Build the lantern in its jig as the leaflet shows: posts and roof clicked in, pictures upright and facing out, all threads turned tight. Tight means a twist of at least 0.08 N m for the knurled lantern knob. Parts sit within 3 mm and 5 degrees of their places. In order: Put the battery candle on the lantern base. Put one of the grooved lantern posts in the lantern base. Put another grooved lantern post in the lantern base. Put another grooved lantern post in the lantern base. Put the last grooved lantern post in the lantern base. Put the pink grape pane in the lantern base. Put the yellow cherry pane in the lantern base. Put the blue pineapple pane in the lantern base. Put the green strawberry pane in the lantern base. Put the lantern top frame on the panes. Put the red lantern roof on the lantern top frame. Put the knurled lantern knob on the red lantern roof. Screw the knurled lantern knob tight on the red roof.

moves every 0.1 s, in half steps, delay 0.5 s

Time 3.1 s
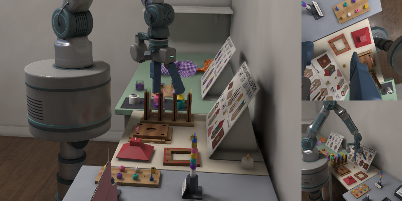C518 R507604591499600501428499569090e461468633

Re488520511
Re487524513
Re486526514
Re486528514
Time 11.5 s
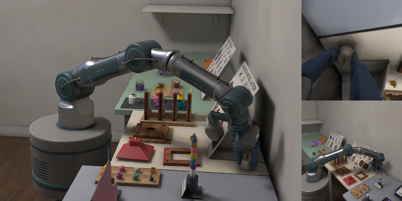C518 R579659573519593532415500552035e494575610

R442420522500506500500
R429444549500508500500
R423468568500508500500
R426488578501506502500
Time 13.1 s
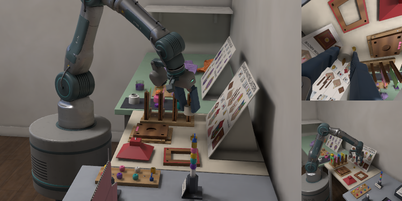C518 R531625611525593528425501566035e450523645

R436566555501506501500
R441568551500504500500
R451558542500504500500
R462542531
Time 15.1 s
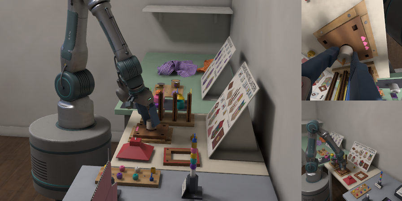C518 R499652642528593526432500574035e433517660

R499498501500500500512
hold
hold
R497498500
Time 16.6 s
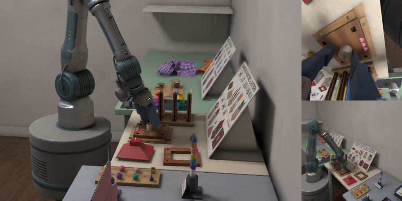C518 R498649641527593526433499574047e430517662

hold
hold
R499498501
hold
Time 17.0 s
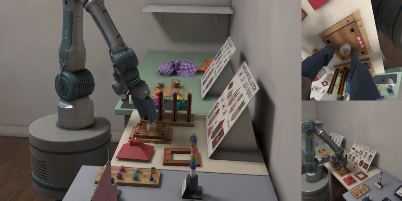C518 R496644640527593526432499574047e425516665

hold
B499501500
B494508500
B485519500
R494496500499500499500 B477529500
R494496500 B475532500
B478527500
B487516500
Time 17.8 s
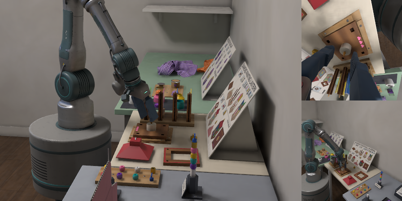C518 R496644640527593526432499574047e425516665

hold
hold
hold
hold
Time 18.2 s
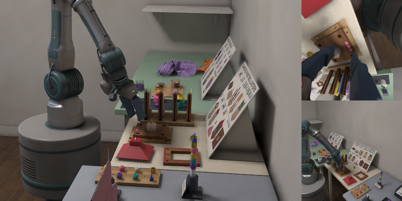C518 R482643641527593526432499574047e411516667

R499494504500502500495
R510478522500516503500
R519458544497530506488
R526442560496542507500
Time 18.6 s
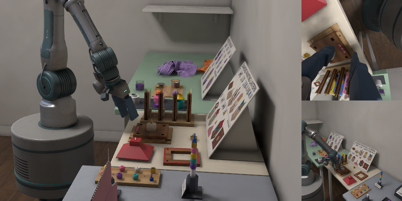C518 R477644642527593526432499574047e407516667

R531436564497548508496
R532438563499552506500
R530444563500554504500
R531452568499552502500
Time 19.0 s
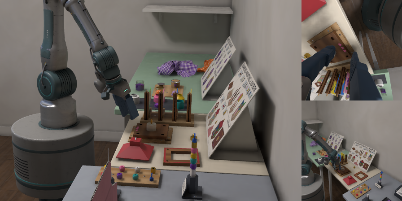C518 R478642644527593525436498577042e404516669

R536462574500548502500
R535480569500540500500
R527498555502530498500
R515504534502518498500
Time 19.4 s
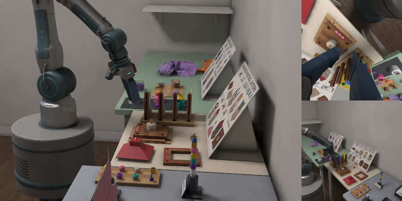C518 R484631655528595513461499592031e390517674

R505502514
hold
hold
hold
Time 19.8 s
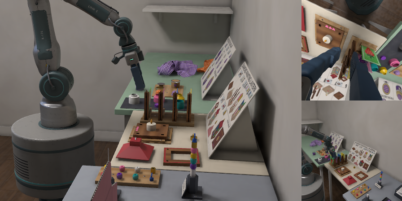C518 R492622671528596499502501600031e389517669

hold
R498498498
R496498496
hold
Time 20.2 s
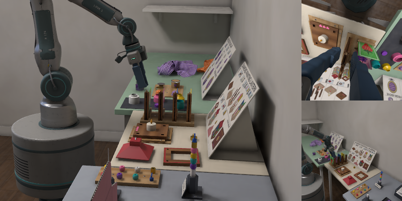C518 R494623676528596497510501600031e392517668

hold
hold
R504520496
R509540493
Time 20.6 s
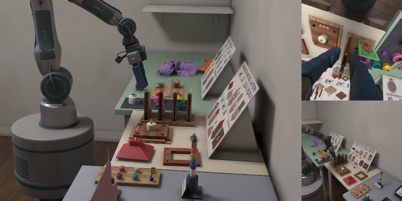C518 R494623676528596497509500600031e392517668

R513544493
R512534495
R506528495
R504524496
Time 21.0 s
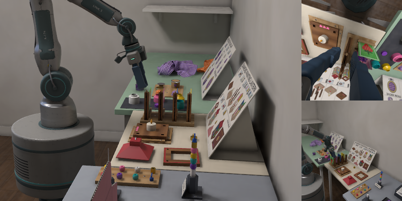C518 R494623676529596497509500600031e391517668

R502512498
hold
hold
R498498498500498500468
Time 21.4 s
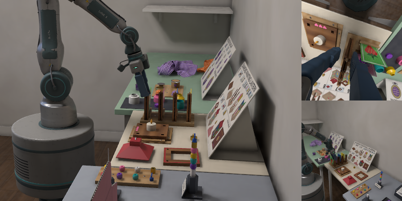C518 R497633674528596497509500600031e399516669

hold
hold
hold
hold
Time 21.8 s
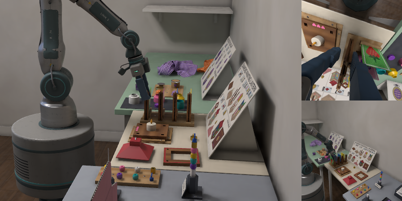C518 R497635674528596497509500600031e403516670

hold
hold
hold
R498470498
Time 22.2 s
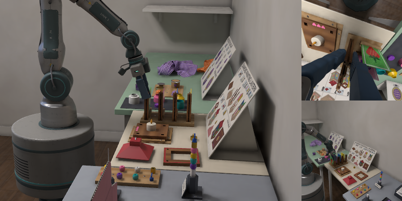C518 R497635674528596498509500600017e403516670

R497448492
R489454465
R486474433
R484488413
R483498405498502500500
R481502403
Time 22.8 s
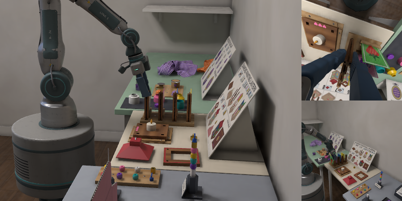C518 R498631674528596497509500600017e401516670

R481502403
R481500405
R483500409
R485502425
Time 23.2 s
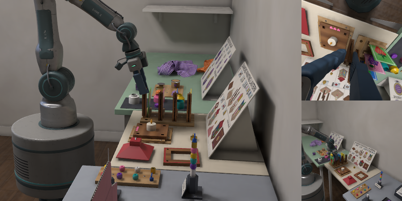C518 R495627659528596499508499600017e395517671

R489502445
R493504471
R497506490
R498504500
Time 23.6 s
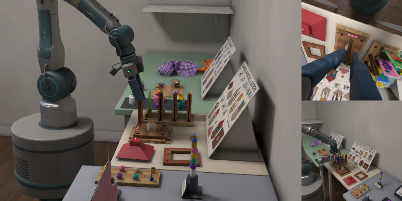C518 R492627639529596499509499600017e397517672

hold
R496500500
hold
R498498500
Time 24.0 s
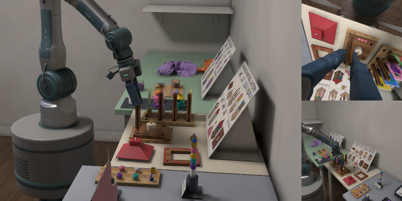C518 R490628629528596498509499600017e401516671

hold
hold
hold
hold
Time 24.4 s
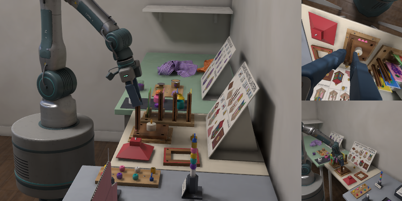C518 R490629629528596498509500600017e401516671

R498498502
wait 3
R498508500
R496518500
R498522500
R498522500
R498520500
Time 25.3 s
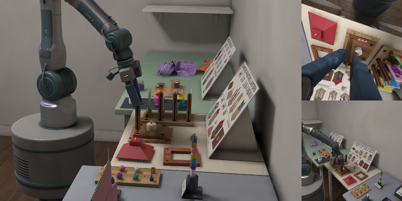C518 R490629629528596498509500600017e401516671

R496520500
R496520502
hold
hold
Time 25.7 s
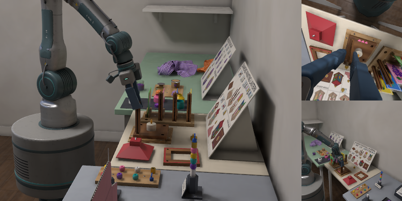C518 R490632629529596498509500600017e403516670

R496504502
R496490502
R496488502
hold
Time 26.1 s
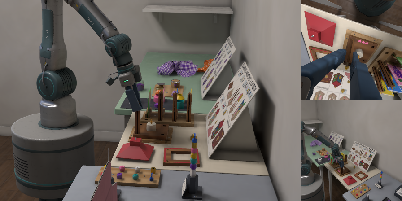C518 R490633629529596497509500600017e404516669

hold
R498498500
R498502500500500498513
hold
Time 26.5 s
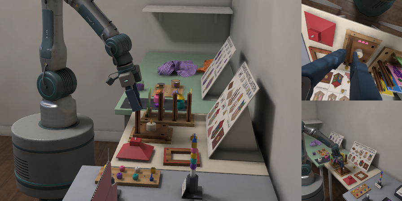C518 R490633630529596497509500600017e403516670

hold
hold
hold
hold
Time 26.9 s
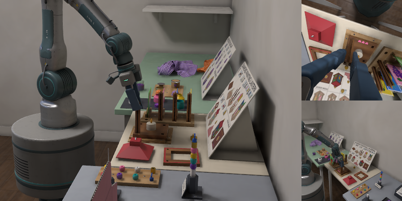C518 R490633630528596497509500600017e403516670

R490476503
R485450509
R486434521500500500500
R497434536500500502503
R517450557502500502503
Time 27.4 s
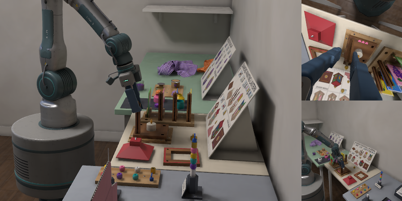C518 R490633630529596497509500600030e403516670

R535470575502500500503
R542486584
R543494586
R543502586
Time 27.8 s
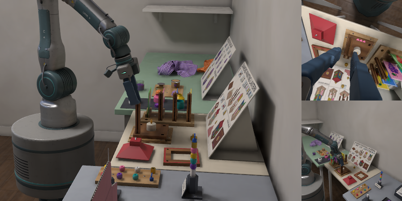C518 R488626631529596497509500600030e396517674

R544508584
R542516582
R540524576
R530524563502500500500
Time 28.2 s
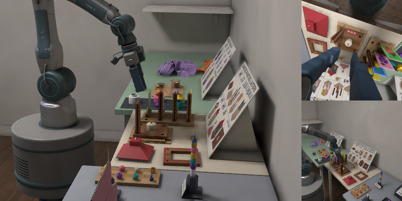C518 R494617646528596497510500600033e392517673

R520520544
R508510523
hold
hold
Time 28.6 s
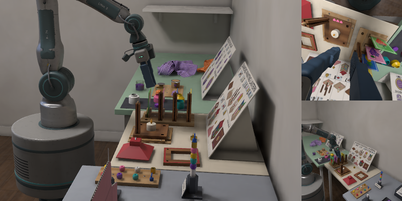C518 R504619664528596496510501600033e399516670

R498498500
R500502500
R506520497
R510538495
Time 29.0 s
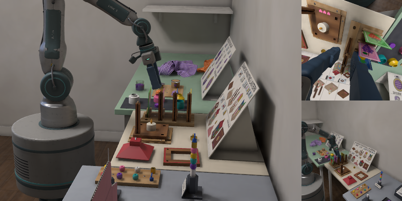C518 R509623674528596496510501600033e406516670

R511542493
R509534493
R506528495
R506522495
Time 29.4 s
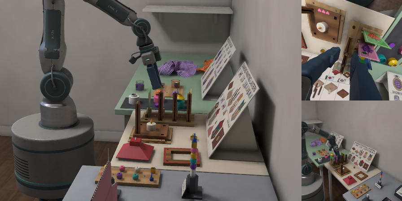C518 R509623674528596497510500600033e407516670

R502512498
hold
hold
R498498500500500500467
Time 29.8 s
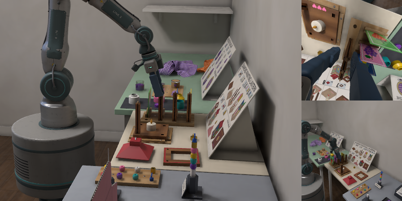C518 R512632673528596497510500600033e414517670

hold
hold
hold
hold
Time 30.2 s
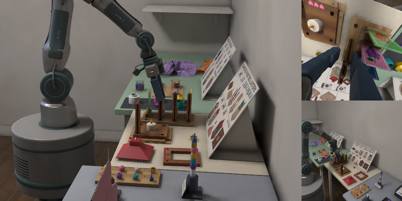C518 R513635673528596497510500600033e417517670

hold
hold
hold
R496468498
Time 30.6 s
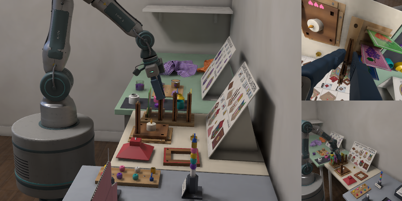C518 R513636673528596497510500600017e417517670

R489444491
R465452469
R440480446
R427494433
R425500433
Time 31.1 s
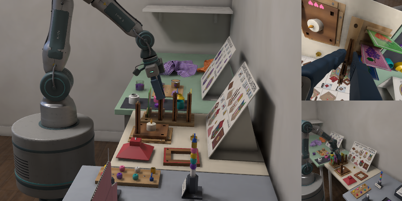C518 R513635673528596497510500600017e417517670

R438502444
R454502458
R475504476
R491506491
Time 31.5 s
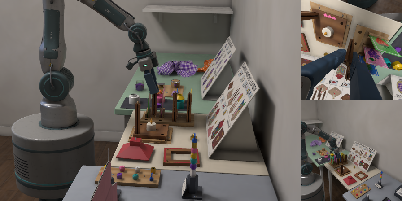C518 R504627665528596498509499600017e406516670

R498504498
R498502500
hold
hold
